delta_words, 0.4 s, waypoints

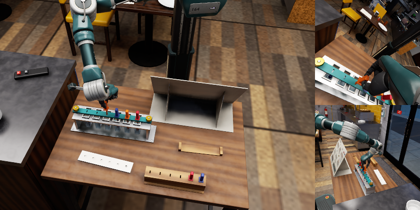R -191 916 804, -1 100 2, 19 -2 98, 4, tips 15 32 124, 16 58 125, 6 45 62, -10 42 56, -22 42 51. Base. Camera 1099, 3 75 66, 100 -4 0

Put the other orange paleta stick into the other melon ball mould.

R down 6 tipaway 0 close 4t502510497i502491497m500500500r500500501l501500500
